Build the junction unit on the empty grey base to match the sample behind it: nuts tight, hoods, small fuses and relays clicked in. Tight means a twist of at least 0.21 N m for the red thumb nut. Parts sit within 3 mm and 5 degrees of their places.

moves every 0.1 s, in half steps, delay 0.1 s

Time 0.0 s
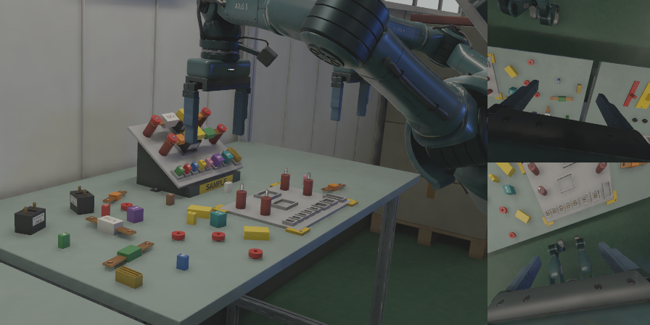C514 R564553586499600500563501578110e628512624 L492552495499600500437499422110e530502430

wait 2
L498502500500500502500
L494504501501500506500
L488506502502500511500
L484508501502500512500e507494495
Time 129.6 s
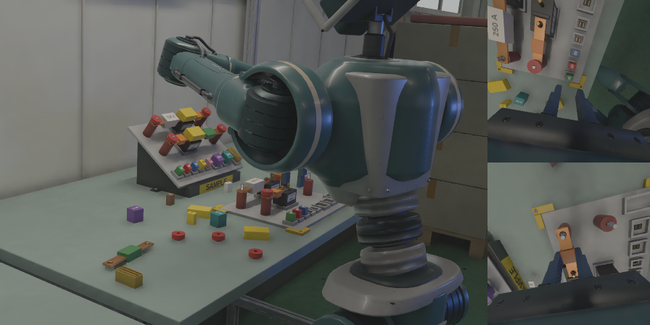C514 R532609649499600500584500446024e605537640 L534595584499600500585501447028e471526548

hold
R500500500500500500512
hold
hold
hold
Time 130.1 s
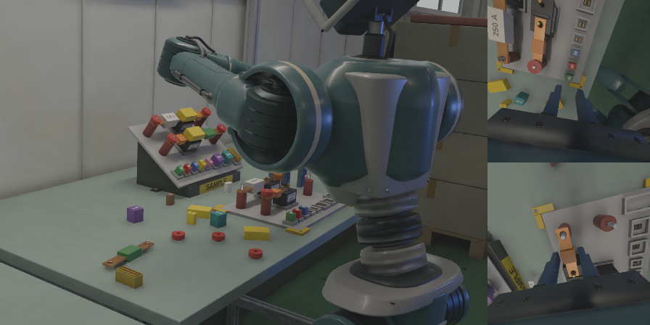C514 R532609649499600500584500446036e605537640 L534595584499600500585501447028e471526548

L496500497
L485500491500496500500
R500496500 L468498483500490500500
R498488498500498500500 L442498468500484500500
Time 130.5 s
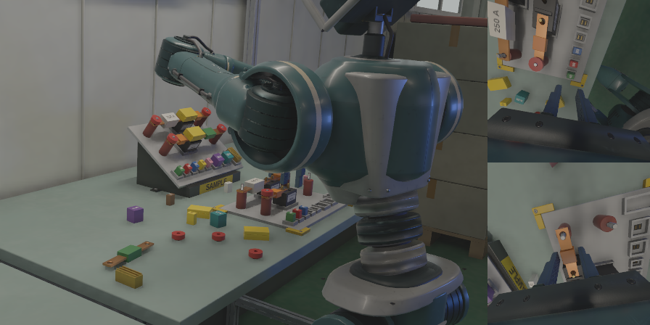C514 R532609649499600500584500446036e605537640 L532595583499600500586501449028e470525548

R494476487502492500500 L422498457500480500500
R483466467502476500500 L409498449500476500500
R471460445500458500516 L405496446500474500500
R462456425498444500500 L402496445500472500500
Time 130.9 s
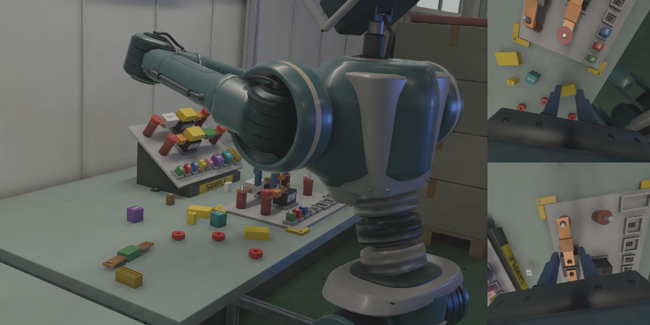C514 R529602643499600500592501461041e603534640 L513594572499600500594501465028e453524531

R457456414500436500500 L402498443498472500500
R458460408500432500500 L402498443498472500500e449498392
R463468405500430500500 L402496443498474502500e458494388
R467482405500432500500 L402496445500474502500
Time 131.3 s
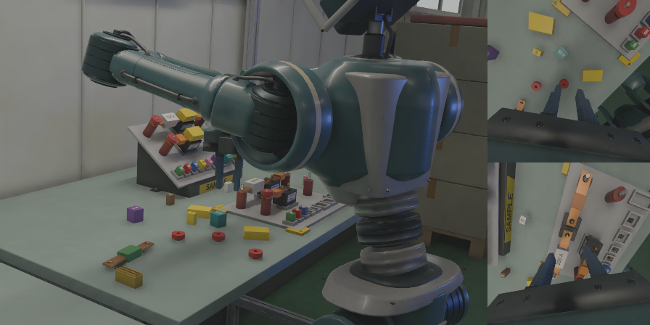C514 R520593623499600500600501510052e593530639 L492594559500600500599500485028e441524507

R475496405498430500500e445488491 L405498446500474502500
R483510406498430500500 L411498451500476500500
R491520405500430500500 L424498457498480500500
R497532404500432500500 L448498471498486502500
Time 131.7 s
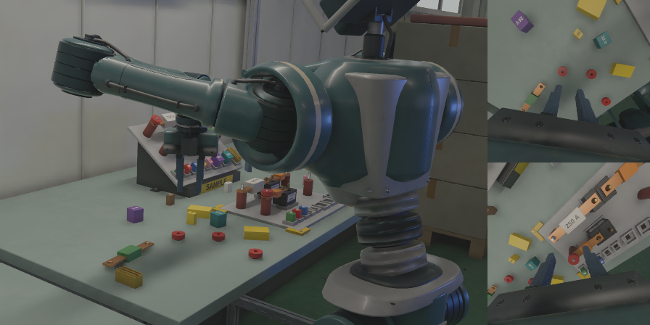C514 R516594606499600500585501553052e584529638 L475593550500600500600500501028e438526489

R500540403498430500500 L470498483500490502500
R502542403498430500500
R501540405500432500500
R501542405500430500500
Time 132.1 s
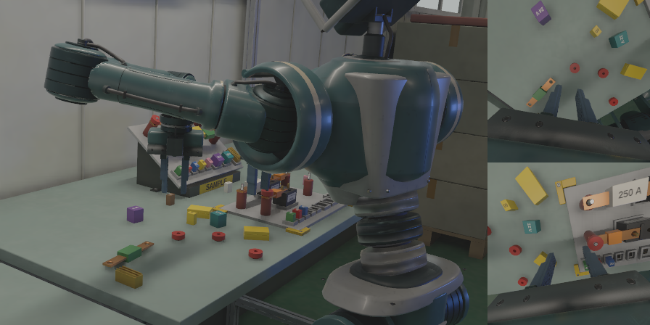C514 R516604582500600500542500591052e568534634 L469593546500600500600500507028e437527480

R500540411500434500500e432518469
R500536423498444500500e439514466
R501530441500458502500e454514472
R501528468500478502500e474516484
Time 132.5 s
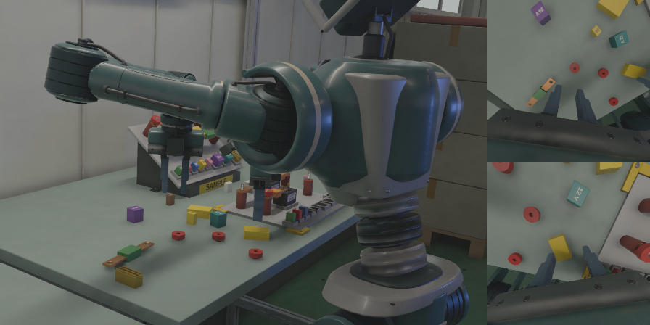C514 R516612566499600500501500600052e555538627 L469593546500600500600500507028e437527481

R500524486498490500500e489520494
Re498512498
R500502500500500500500
R500500500
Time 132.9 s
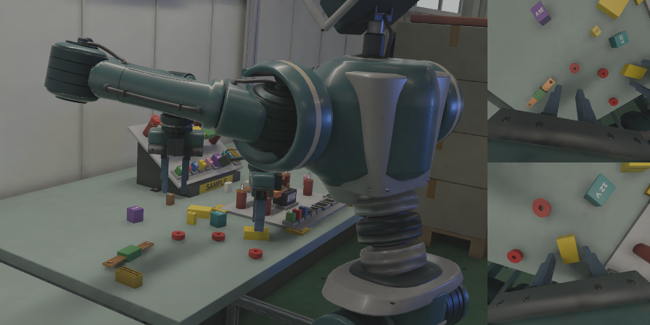C514 R516615564500600499496500600052e553540626 L470593546500600500600500507028e437527481

hold
hold
R500510500
R498518500
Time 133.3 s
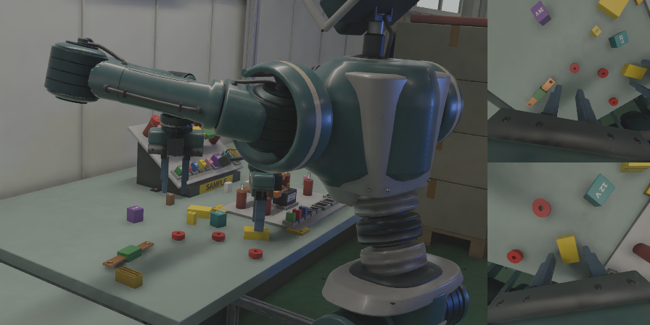C514 R516615564500600500496500600052e553541626 L470593546500600500600500507028e437527481

R498522500
R498520500
R498512500
hold
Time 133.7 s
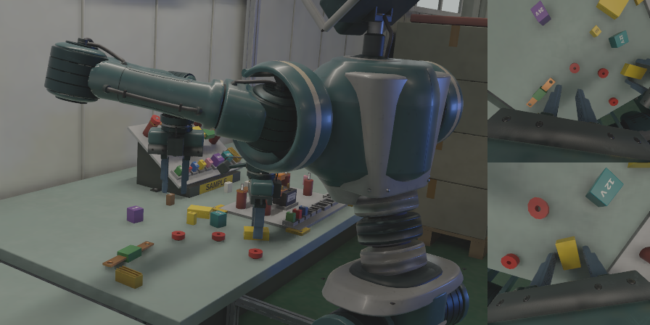C514 R515619564500600500497500600052e552543625 L470593546500600500600500507028e437527480

R500500500
R500500500500500500460
R500500500500500500460
R500500500500500500460
R500500500500500500460
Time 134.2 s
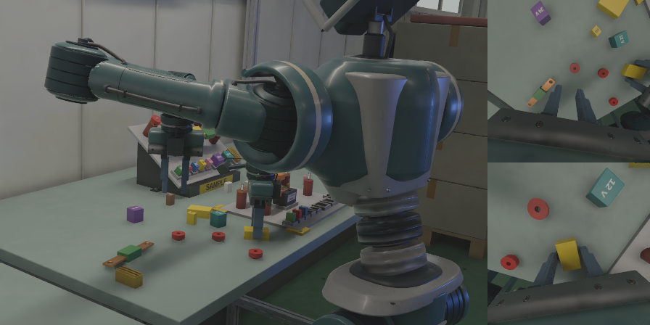C514 R515619564500600500497500600041e552543625 L470593546500600500600500507028e437527480

hold
hold
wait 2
R502486502
R503470505500504500500
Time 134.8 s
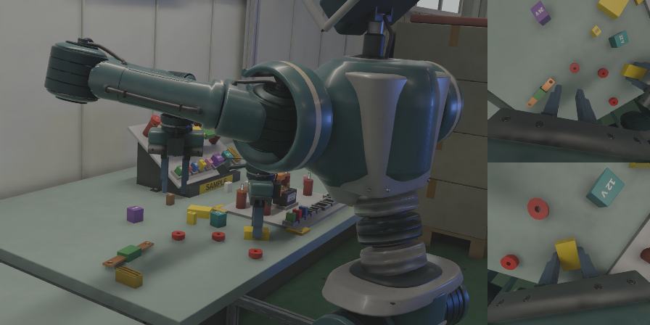C514 R515619564500600500497500600033e553542625 L470593546500600500600500507028e437527480

R508446515500514500500
R518430529500526498500
R532428552500544498500
R541438570500562500500
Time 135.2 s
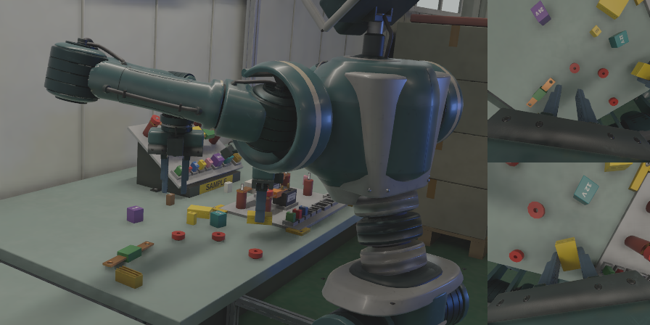C514 R518607569500600500511500599033e561535630 L469593546500600500600500507028e437527480

R546444580500570500500
R547446583500572498500
R545450582500572498500e608466524
R539454581500572500500
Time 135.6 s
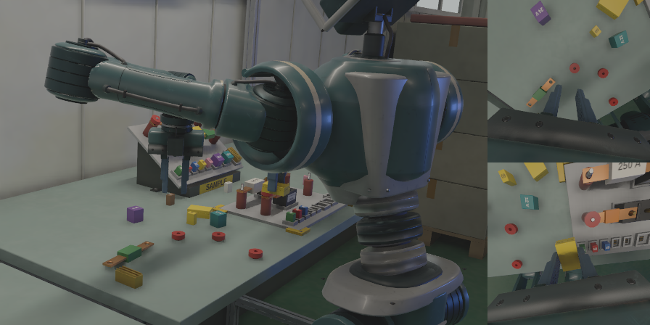C514 R528595585499600499559501581033e584528638 L470593546500600500600500507028e437527480

R531464582500572500500
R521476584500572498500
R508490586500572498500
R496500585500572498500
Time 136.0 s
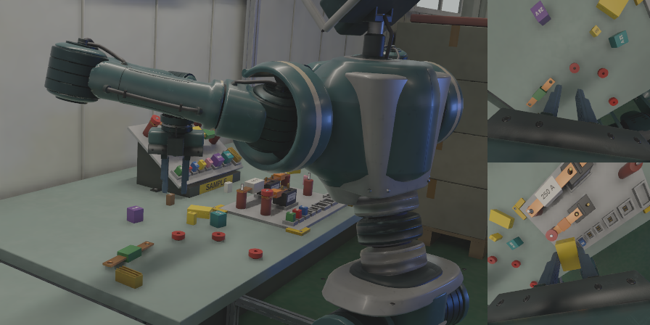C514 R534588601499600499589501545033e599526639 L470593546500600500600500507028e437527480

R486512587500572498500
R478524588502572500500e506506501
R471532589502572500500
R467532588502570500500
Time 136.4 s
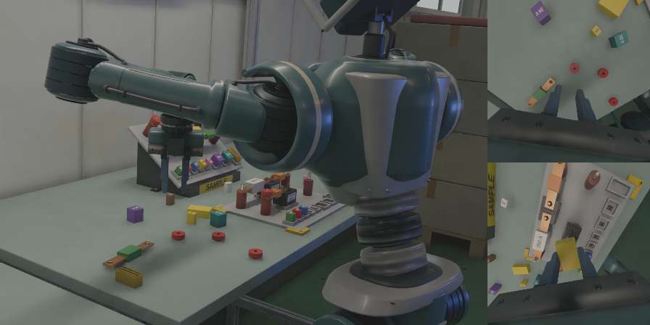C514 R531591622500600499599500486033e603529639 L470593546500600500600500507028e437527480

R470532574502558500500
R476530557502546500500
R484528534502530500500
R491528515500514502500
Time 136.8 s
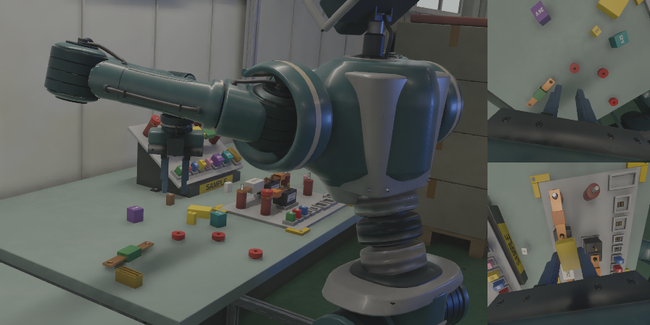C514 R526598637500600499585500448033e599532640 L470593546500600500600500507028e437527481

R497518504
hold
hold
R500498500
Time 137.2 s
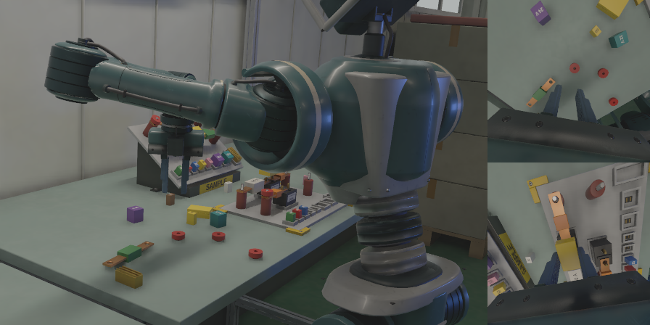C514 R525601638499600499583500445033e599533640 L470593546500600500600500507028e437527481

hold
R500502500
R500506500502498498500
R500510500
R500512498502500500500
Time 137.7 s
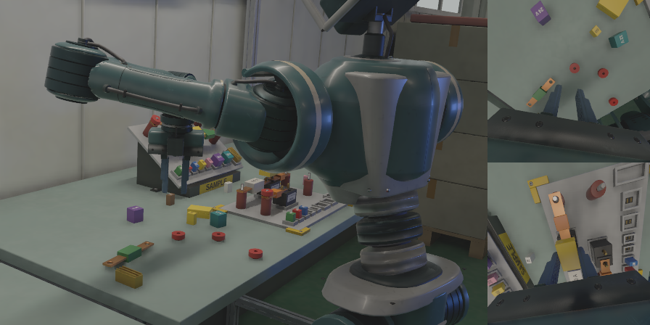C514 R525602638500600500584500446033e598534640 L470593546500600500600500507028e437527481

R500512500
R500512500
R500512500
R500512500
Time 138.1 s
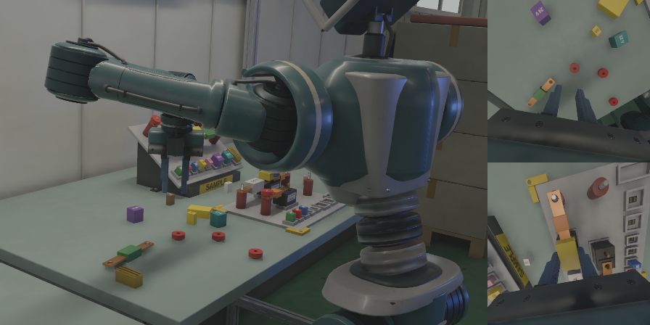C514 R525604638499600501584501445033e598535640 L470593546500600500600500507028e437527481

R500510500
R500512500
R500518500
R500522500
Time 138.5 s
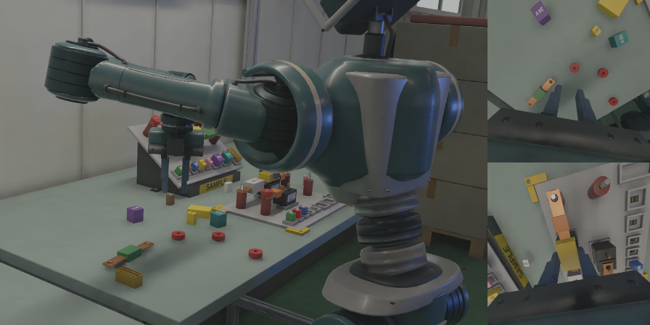C514 R525605638499600501584501445033e598535640 L470593546500600500600500507028e437527481

hold
R500516500
R500510500
R500506500
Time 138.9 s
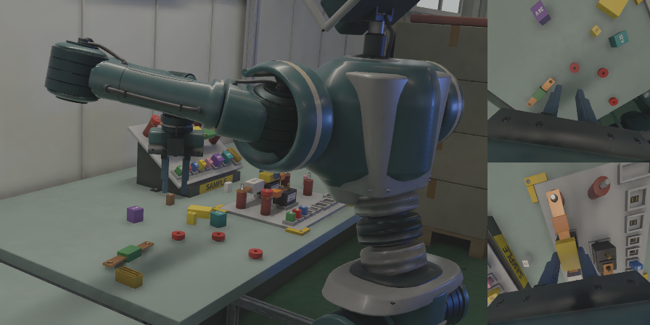C514 R525605638499600501584501445033e598535640 L470593546500600500600500507028e437527481

R500500500
R500498500e496494499
Re496494499
hold
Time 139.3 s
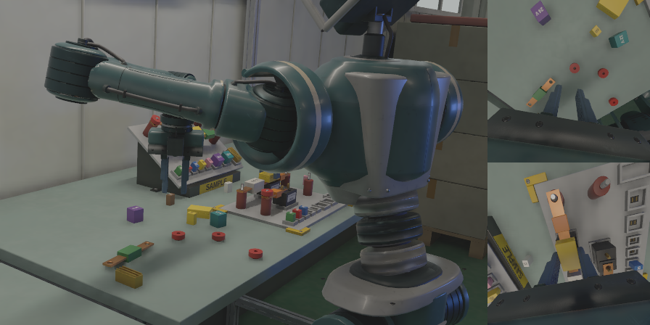C514 R525605638499600501584501445033e598535640 L470593546500600500600500507028e437527480

hold
hold
R500498500500500500510
R500498500500500500509
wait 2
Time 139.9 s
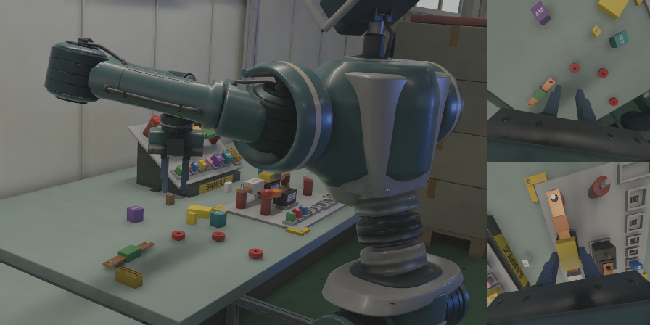C514 R525605638499600501584501445042e598534640 L470593546500600500600500507028e437527480

R500500500 L498498500
R500488498 L493492491500498500500
R499474496500498500500 L489480480500492500500
R493462483500494500500 L480460462500484500500
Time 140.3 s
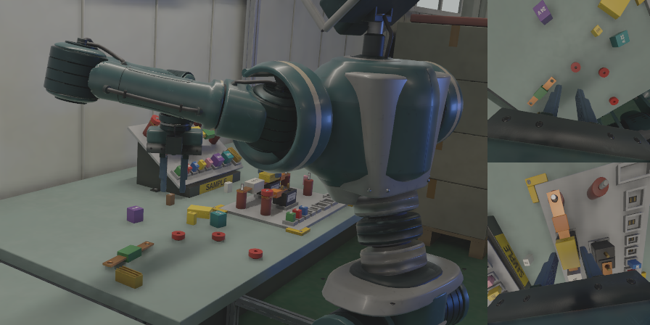C514 R525603638499600501584501445042e598534640 L469592545500600500600500508028e437527479

R486462463500488500505 L468442448500478500500
R476474435500482500500 L463436441500476500500
R468488414500474500500e452488496 L467438442498478500500
R466498401500470498500e438486492 L475454455498484500500
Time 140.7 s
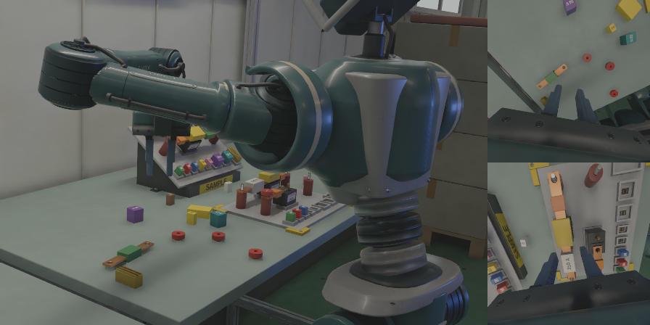C514 R520596625499600501590501457047e593530639 L462578533500600500597500525028e441527461

R462500397498470500500 L482470473498488500500
R462502397498470500500 L492486487
R462500397498468500500
R463500395500468500500
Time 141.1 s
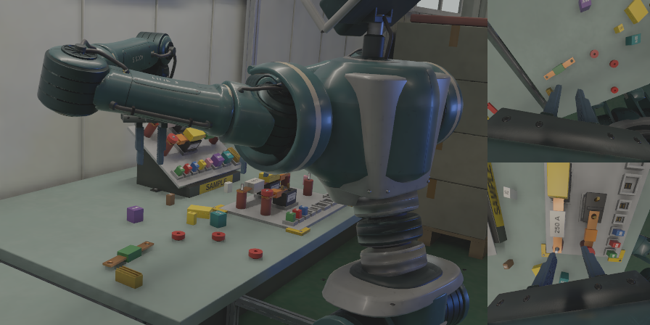C514 R512596603500600500598500479047e577529636 L460574529501600500595500531028e443527457

R462500397500468500500
R462500397498468500500
R462500397498470500500e418496456
R462504397498470502500e417496448
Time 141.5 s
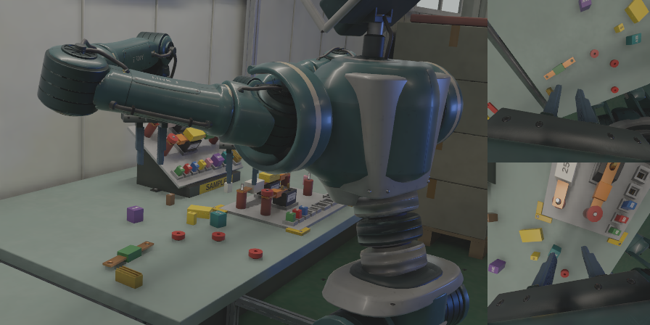C514 R503597580501600500600499503047e559529628 L460574529500600499595500530028e442527457

R462508399500470502500
R467524407500472500500
R471544420498476500500
R480564446498484502500
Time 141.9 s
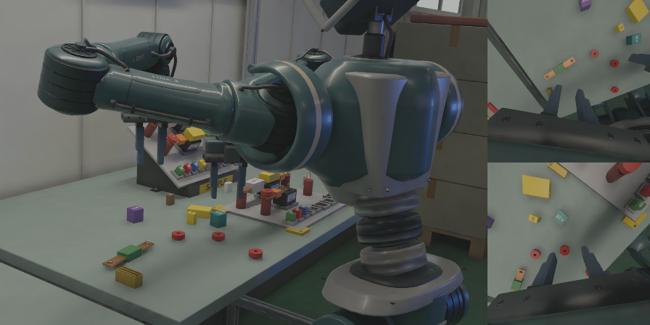C514 R496600562501600500598499521047e546530619 L459574529500600499595500530028e442527457

R489574468500490502500
R496560487
R499540496
R500520502
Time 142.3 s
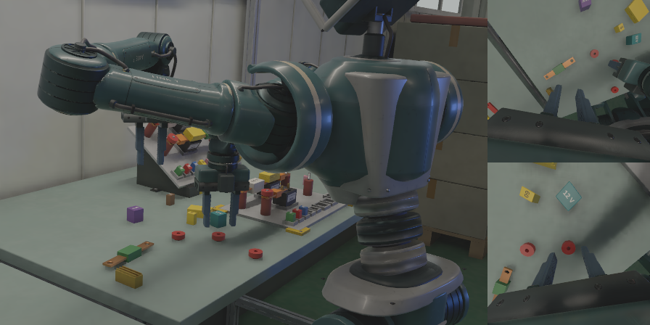C514 R494614556500600500596500527047e539538613 L460574529500600499595500530028e442527457

hold
hold
hold
R500510500500502500500
R500520502500506500500
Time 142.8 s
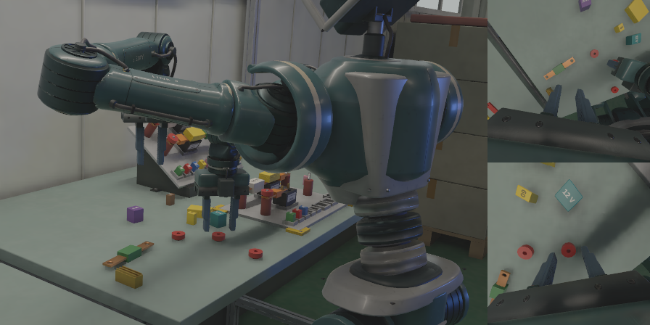C514 R494615556500600500596500527047e539540612 L460574529500600499595500530028e442527457

R500524502500508500500
R500522502500508500500
R500514500
hold
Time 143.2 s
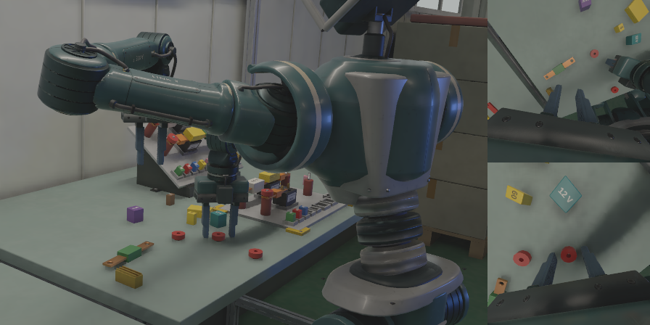C514 R494620557500600500598500522047e539543612 L460574529500600499595500530028e442527457

hold
R500500500500500500460
R500500500500500500460
R500500500500500500460
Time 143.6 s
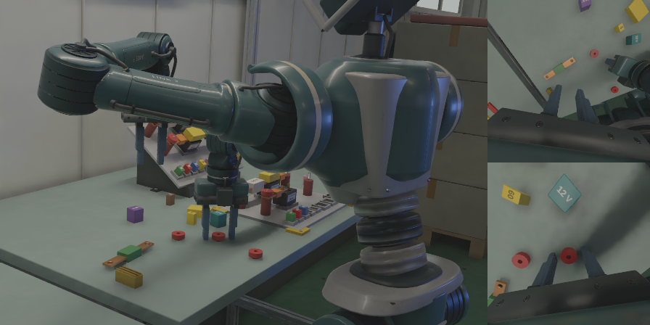C514 R494620557500600500598500522042e539543612 L460574529500600499595500530028e442527457

R500500500500500500462
hold
hold
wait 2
R500488500
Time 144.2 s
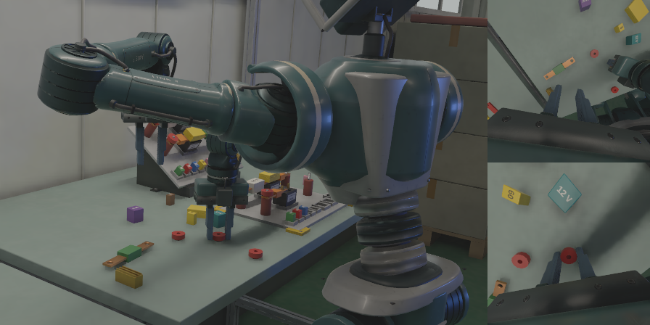C514 R494620557500600500598500522029e539543612 L460574529500600499595500530028e442527457

R501474504
R506454513
R514442527
R524446553
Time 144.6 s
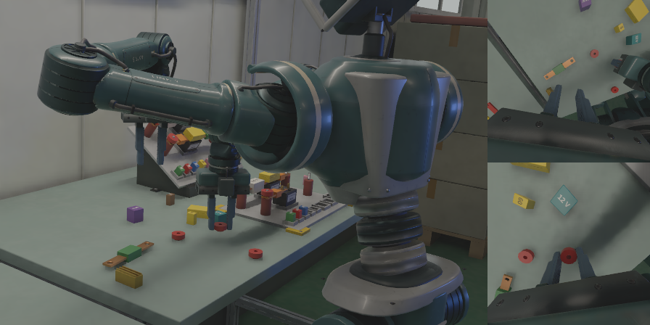C514 R495613558500600500598500522029e540540614 L459574529500600499595500530028e442527457

R534458575
R541466586
R542468590
R544472592
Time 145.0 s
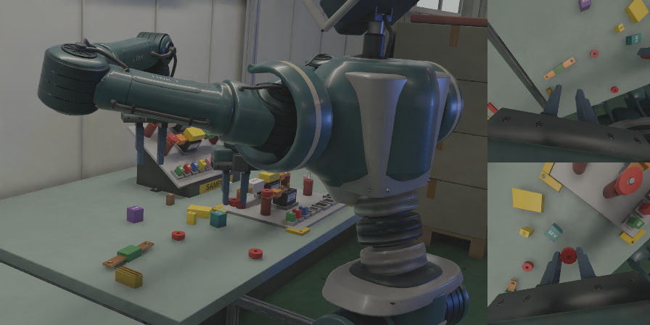C514 R504603577499600500598501522029e557532628 L460574529500600499595500530028e443527457

R543474594
R543476594500496500500
R541476594500492500500e588486531
R541480594500488498500e585488524
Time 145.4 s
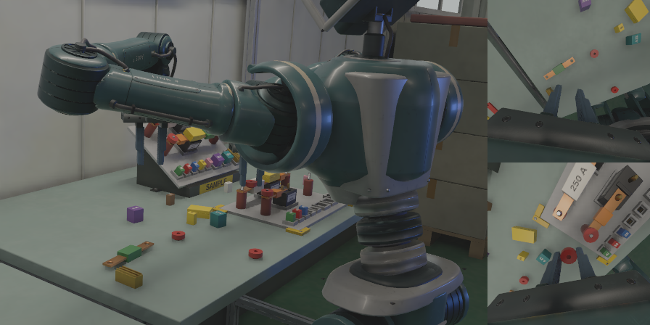C514 R512598594499600499597501524029e571530635 L460574529501600499595500530028e443527457

R541486596500484498500e578494517
R541490598502480498500
R540494600502476500500
R538498600500472500500
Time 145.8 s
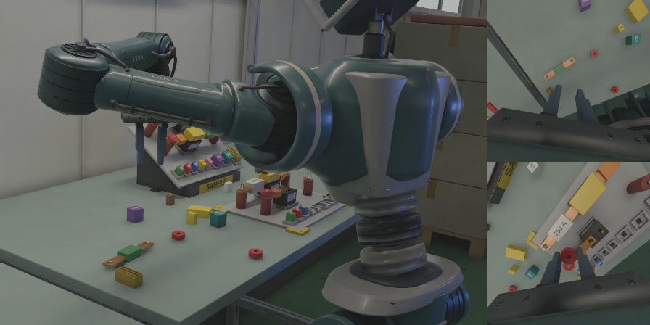C514 R521595615499600500593501536029e589529639 L460574529500600499595500530028e442527457

R538500600500468500500
R536504599500464498500
R534506599502462498500
R536508599502460500500
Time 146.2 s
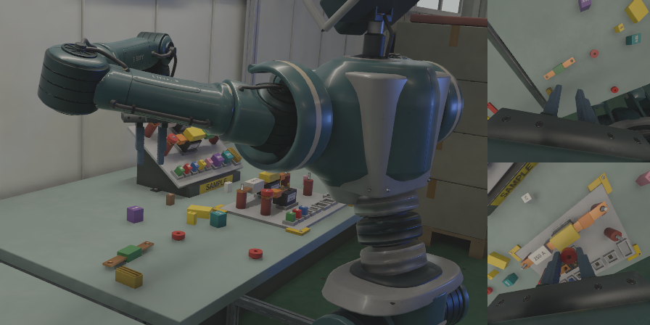C514 R531596639500600499579501561029e605532639 L460574529500600499595500530028e443527457

R535508593500462500500
R530508578500468500500e521502497
R521512560502476500500
R511516534502486500500
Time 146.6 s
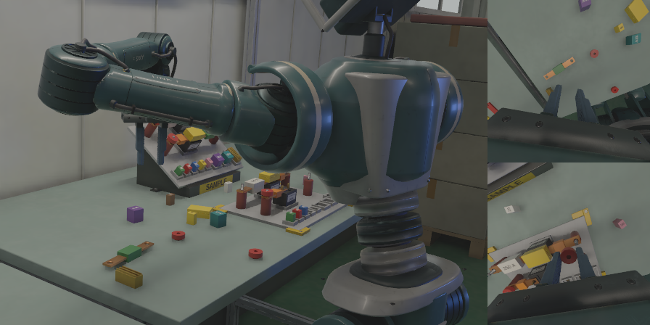C514 R537598655499600499564501576029e609534639 L460574529500600499595500530028e443527457

R506520515500494500500
R501514504
hold
hold
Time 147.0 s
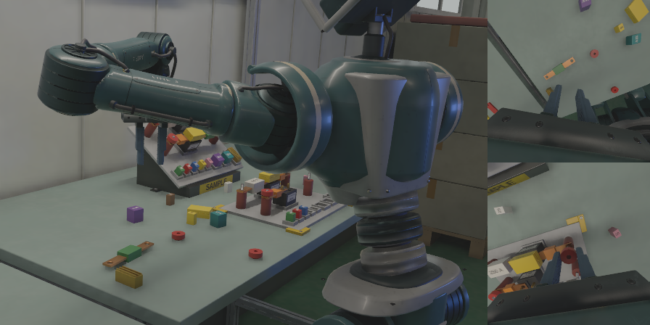C514 R538601658499600499561501579029e610535639 L460574529500600499595500530028e443527457

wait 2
R500502498
R500506498
R500510498500500498500
R500510498
R500510500
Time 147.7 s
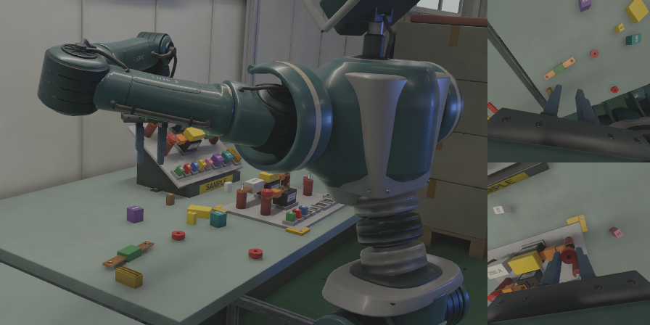C514 R538602657500600499561501579029e609535639 L460574529500600499595500530028e442527457

R500510500
R500510500
R500510500
R500508500
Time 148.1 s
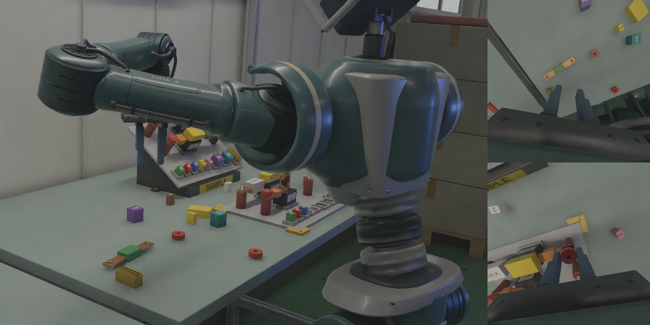C514 R538604657500600499561500579029e609536639 L460574529500600499595500530028e443527457

hold
hold
R500502498500542500500
R500502498500588500500
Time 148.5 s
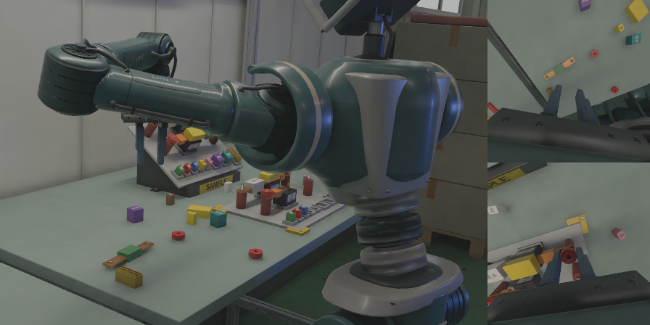C514 R538605658500600500561500579029e609536639 L460574529500600499595500530028e443527457

R500502498500606500500e500496500
R500500498500608500500
R500500498500608498500
R500500498500608498500
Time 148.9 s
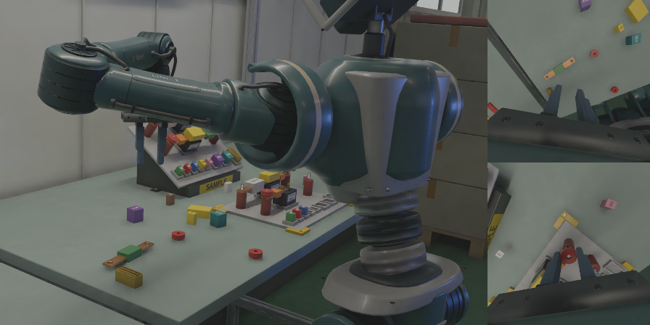C514 R538605658500600499598500521029e609536639 L460574529500600499595500530028e442527457

R500500498500608498500e498494500
R500500498500606498500
R500500498500606498500
R498500498500608498500
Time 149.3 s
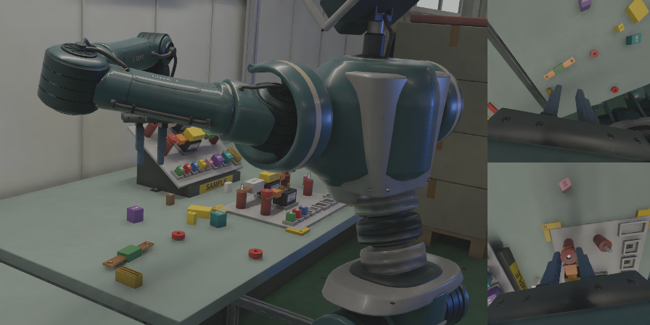C514 R538605658500600499583500445029e609536639 L460574529500600499595500530028e442527457

R498500498500608498500
R498500498500606498500e496490499
R498500498500606498500
R498500500500606500500
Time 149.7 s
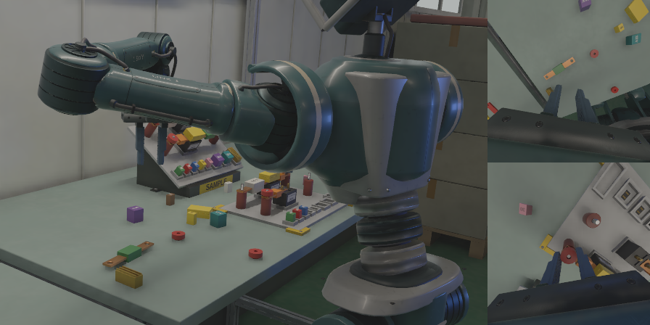C514 R538605658500600500509500400029e608535639 L460574529500600499595500530028e443527457

R498500500500606500500
R498500500500608500500
R498500500502608500500
R500500500502608498500e498492500
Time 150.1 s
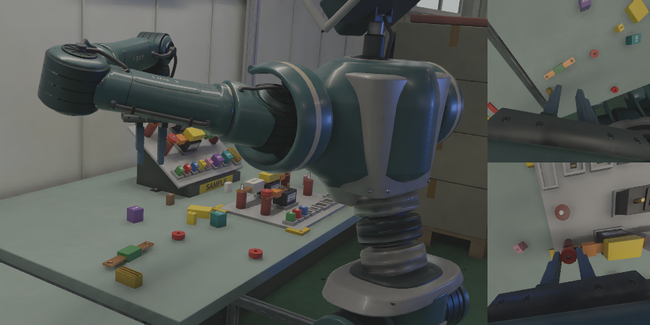C514 R538605657500600499444499417029e609535639 L460574529500600499595500530028e443527457

R500500500500606498500
R500500500500608498500
R500500500502608498500
R500500500502608498500
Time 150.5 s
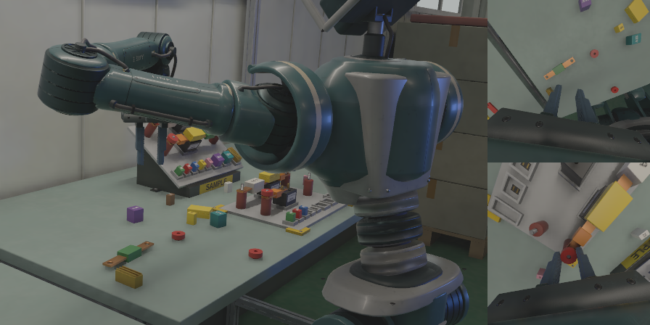C514 R538605657499600499400499493029e609534639 L460574529500600499595500530028e443527457

R500500500500608498500e498494500
R500500500500608498500
R500500500500608498500
R500500500500608498500e496490499
